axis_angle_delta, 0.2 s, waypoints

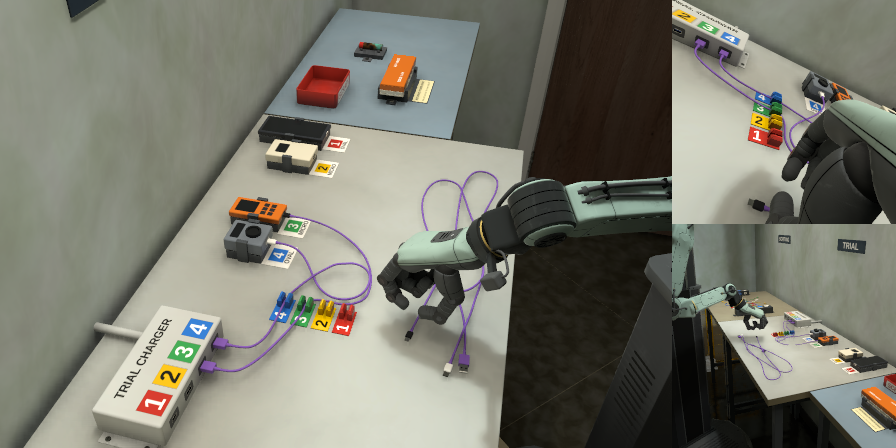R 131 316 895, -3 13 -99, 71 70 7, 5, tips 23 39 129, 24 74 131, 8 52 89, -13 49 80. Base. Camera -529 582 1620, 77 -17 -62, -21 -98 1

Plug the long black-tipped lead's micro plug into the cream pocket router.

position: 0.0 0.0 0.0; gripper: 0.5; thumb: 0.0 0.0 0.0; index: 0.0 0.0 0.0; middle: 0.0 0.0 0.1; ring: 0.0 0.0 -0.1
base: 0.0 0.0 -0.7
